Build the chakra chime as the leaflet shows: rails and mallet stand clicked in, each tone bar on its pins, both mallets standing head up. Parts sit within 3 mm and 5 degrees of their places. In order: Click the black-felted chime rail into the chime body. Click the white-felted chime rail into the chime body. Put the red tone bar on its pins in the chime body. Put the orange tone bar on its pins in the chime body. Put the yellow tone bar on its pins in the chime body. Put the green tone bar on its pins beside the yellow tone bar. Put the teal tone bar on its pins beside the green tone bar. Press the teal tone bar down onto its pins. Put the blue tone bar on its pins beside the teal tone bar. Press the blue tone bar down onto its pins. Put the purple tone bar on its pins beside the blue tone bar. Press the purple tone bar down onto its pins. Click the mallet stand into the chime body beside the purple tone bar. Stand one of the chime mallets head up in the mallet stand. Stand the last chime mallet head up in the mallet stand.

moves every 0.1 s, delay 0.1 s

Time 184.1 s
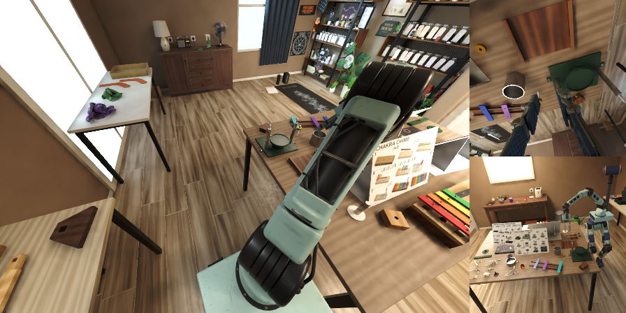C545 R610612414485587547405500470034e562528322

B558469485
B557470485
B555471486
B550473487
B545476488
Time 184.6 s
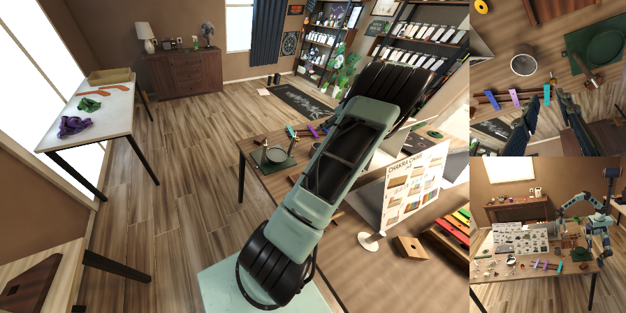C545 R610612413485587547405500470034e562528319

B539480490
B531484492
B522488494
B513493496
hold
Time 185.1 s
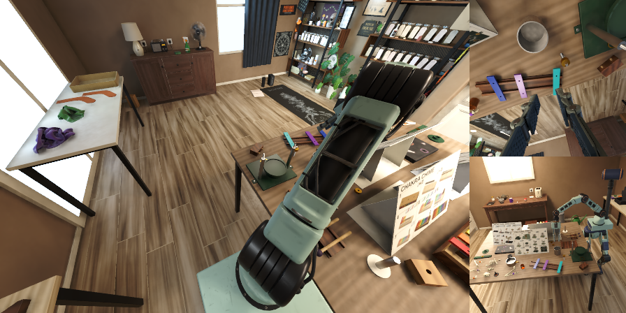C545 R610612413485587547405499470034e562529319

hold
hold
hold
hold
hold
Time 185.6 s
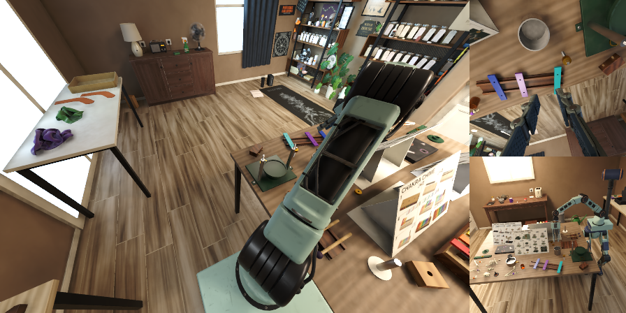C545 R610612414485587547405500470034e562528319

R498504503500501500505
R494508507
R489515513500502500500
R486520518500503500500
R483525522500504500500
